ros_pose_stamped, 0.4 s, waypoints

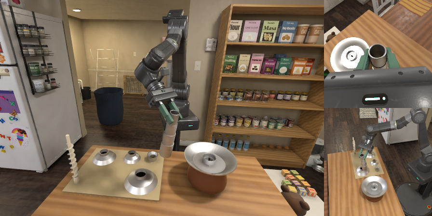R 643 -193 329, 63 41 -66, 55 -84 0, 36. Base. Camera 1148 -330 565, -92 16 -35, 16 99 3
pose: {position: {x: 0.6429, y: -0.1934, z: 0.3292}, orientation: {x: -0.872, y: -0.260, z: -0.398, w: 0.116}}
gripper: {position: 0.0355}
base: {forward: 0.0000, left: 0.0000, turn_left: 0.000}

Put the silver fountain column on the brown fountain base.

pose: {position: {x: 0.6467, y: -0.0459, z: 0.3322}, orientation: {x: -0.872, y: -0.261, z: -0.397, w: 0.121}}
gripper: {position: 0.0254}
base: {forward: 0.0000, left: 0.0001, turn_left: 0.000}
